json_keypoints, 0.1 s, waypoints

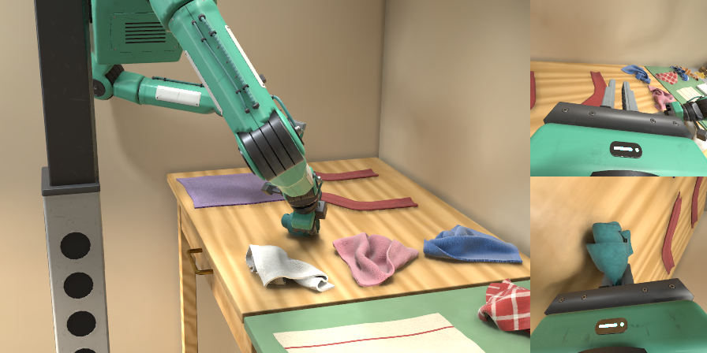R 442 -63 162, 37 56 -74, 41 62 67, 8. L 481 174 358, 82 -53 -21, -50 -85 19, 13. Base. Camera -137 -1748 846, 25 92 -30, 97 -26 0
{"right": {"points": [397.8, -130.2, 250.7, 436.1, -71.7, 152.1, 447.7, -54.1, 171.2]}, "left": {"points": [382.8, 238.0, 382.9, 473.0, 160.2, 360.8, 489.5, 188.2, 354.6]}, "base": [0.0, 0.0, 0.000]}

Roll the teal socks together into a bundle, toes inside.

{"right": {"points": [398.5, -129.5, 250.2, 437.0, -71.0, 151.9, 447.5, -55.1, 168.8]}, "left": {"points": [383.7, 238.5, 382.7, 474.1, 161.0, 360.5, 490.4, 189.0, 354.0]}, "base": [0.4, -0.1, 0.000]}
